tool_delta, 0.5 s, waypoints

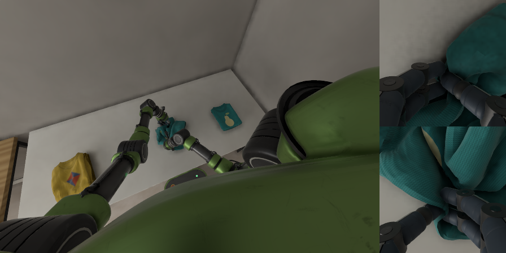R -134 866 264, -13 97 23, 88 1 47, 0, tips 0 -6 146, 12 6 148, -12 5 146. L -198 889 442, -3 100 0, 99 3 -15, 0, tips 0 6 145, 12 -6 148, -12 -3 146. Base. Camera 908, 0 90 43, 100 0 0

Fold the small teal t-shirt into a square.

R500500500t500528483i500476487m500481489 L500483470497500488500t500475485i500523487m500517490 B500500500
